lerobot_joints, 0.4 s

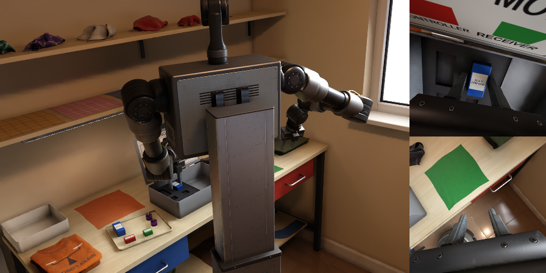R joints 0 63 -11 113 -62 -38 100, 428 -469 984, 43 0 -90, 0 -100 0, 46. L joints 24 -9 -19 65 -3 -90 48, 534 79 852, 0 0 -100, 42 -91 0, 45. Torso joints 937. Base. Camera -1118 421 1746, 89 -27 -36, -32 -95 -7
{"right_j1.pos": -0.3, "right_j2.pos": 62.5, "right_j3.pos": -11.4, "right_j4.pos": 113.5, "right_j5.pos": -62.3, "right_j6.pos": -37.8, "right_j7.pos": 100.4, "right_grip.pos": 42, "left_j1.pos": 23.5, "left_j2.pos": -8.7, "left_j3.pos": -19.2, "left_j4.pos": 64.7, "left_j5.pos": -2.6, "left_j6.pos": -89.5, "left_j7.pos": 48.1, "left_grip.pos": 41, "t1.pos": 937.5, "forward.pos": 0.0, "left.pos": 0.0, "turn_left.pos": 0.0}

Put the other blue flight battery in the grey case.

{"right_j1.pos": -0.3, "right_j2.pos": 62.5, "right_j3.pos": -11.4, "right_j4.pos": 113.6, "right_j5.pos": -62.4, "right_j6.pos": -37.8, "right_j7.pos": 100.6, "right_grip.pos": 42, "left_j1.pos": 21.4, "left_j2.pos": -7.5, "left_j3.pos": -18.3, "left_j4.pos": 76.5, "left_j5.pos": -3.1, "left_j6.pos": -98.6, "left_j7.pos": 47.0, "left_grip.pos": 41, "t1.pos": 937.4, "forward.pos": 0.1, "left.pos": 0.0, "turn_left.pos": 0.0}
